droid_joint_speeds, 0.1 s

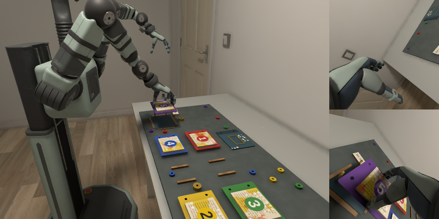R joints 148 -1 53 122 41 4 16, 431 17 116, 1 0 -100, 98 21 1, 75, tips 14 -6 105, 20 82 105, 5 82 105, -9 36 47. L joints 156 -14 -75 106 -75 -25 -1, 421 373 308, 0 0 -100, -100 0 0, 81, tips 13 10 103, 18 -89 104, 3 -89 105, -11 -90 102. Torso joints 628. Base. Camera 422 -880 469, 1 92 -39, 100 -2 -2

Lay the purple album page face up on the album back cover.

[-0.07, -0.17, 0.05, -0.09, 0.03, 0.02, 0.12, 0.25, 0.000, 0.000, 0.000, 0.000, 0.000, 0.000, 0.000, 0.000, 0.000, 0.000, 0.000, 0.000, 0.00, -0.02, 0.00, 0.01, 0.00, 0.00, 0.01, 0.00, 0.000, 0.000, 0.000, 0.000, 0.000, 0.000, 0.000, 0.000, 0.000, 0.000, 0.000, 0.000, 0.000, 0.000, 0.000, 0.00]
